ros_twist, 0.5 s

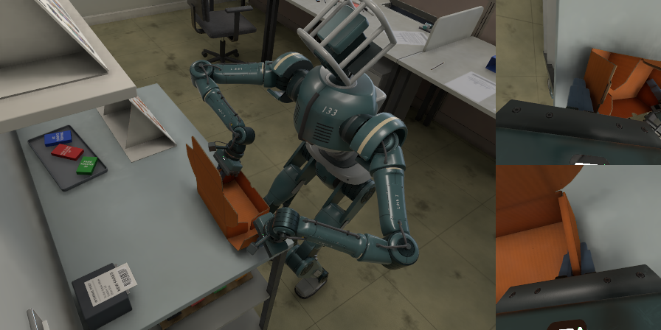R 418 -122 24, 52 -4 -86, -8 -100 0, 9. L 448 191 55, 3 -38 -92, -8 -92 38, 0. Base. Camera 877 647 983, -44 -57 -70, -82 56 7

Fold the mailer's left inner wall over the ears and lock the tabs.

right_twist: {linear: {x: 0.000, y: 0.000, z: 0.000}, angular: {x: 0.00, y: 0.00, z: 0.00}}
right_gripper: {position: 0.008}
left_twist: {linear: {x: -0.017, y: -0.132, z: 0.073}, angular: {x: 0.43, y: -0.45, z: 0.11}}
left_gripper: {position: 0.020}
cmd_vel: {linear: {x: 0.000, y: 0.000}, angular: {z: 0.000}}
